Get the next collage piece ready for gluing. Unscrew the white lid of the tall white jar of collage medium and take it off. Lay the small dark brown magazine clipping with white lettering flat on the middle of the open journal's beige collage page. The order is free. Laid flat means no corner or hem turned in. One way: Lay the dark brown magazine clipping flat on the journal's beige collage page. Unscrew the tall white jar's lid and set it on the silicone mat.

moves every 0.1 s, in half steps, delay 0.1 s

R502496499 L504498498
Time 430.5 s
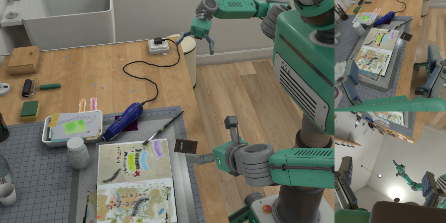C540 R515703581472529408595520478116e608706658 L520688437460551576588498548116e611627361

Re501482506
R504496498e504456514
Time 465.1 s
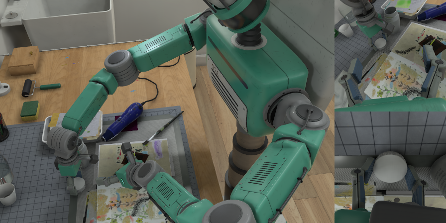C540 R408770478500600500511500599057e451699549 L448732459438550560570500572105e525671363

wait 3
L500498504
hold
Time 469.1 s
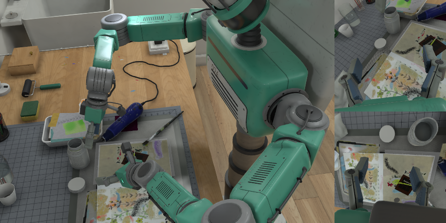C540 R427728490476595481508522597078e445681585 L448733460438550560570500572105e525671363

hold
hold
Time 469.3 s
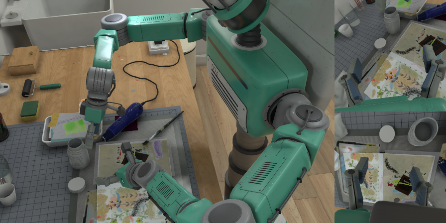C540 R427728490476595481508522597078e445681585 L448733460438550560570500572105e525671363

hold
hold
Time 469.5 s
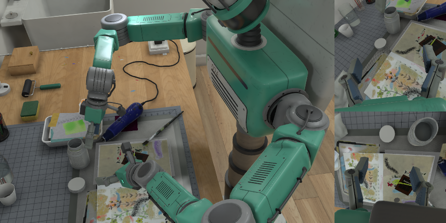C540 R427728490476595481508522597078e445681585 L448733460438550560570500572105e525671363

done
